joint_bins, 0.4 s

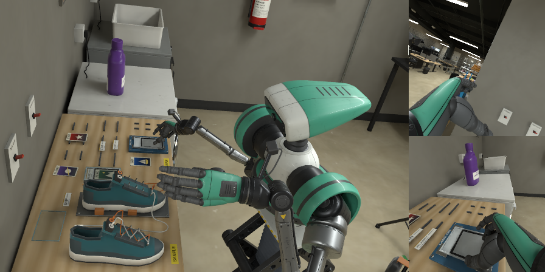R joints -19 13 54 124 8 -66 82, 294 -631 48, 64 -14 -75, -22 -98 0, 43, tips 15 7 125, 15 87 125, 6 43 75, -10 40 65, -21 39 59. L joints 55 43 2 127 55 -70 79, 496 192 510, 54 -80 -28, -82 -42 -39, 96, tips 15 12 123, 21 -106 124, 4 -106 125, -13 -107 122, -28 -104 102. Torso joints 254. Base. Camera 782 865 1062, -37 -77 -53, -93 35 15

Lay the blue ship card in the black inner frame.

101 127 142 145 147 127 135 115 128 128 128 128 128 128 128 128 128 128 128 128 128 128 128 128 128 127 127 127 128 128 255 128 128 128 128 128 128 128 128 128 128 128 128 128 128 128 128 128 128 128
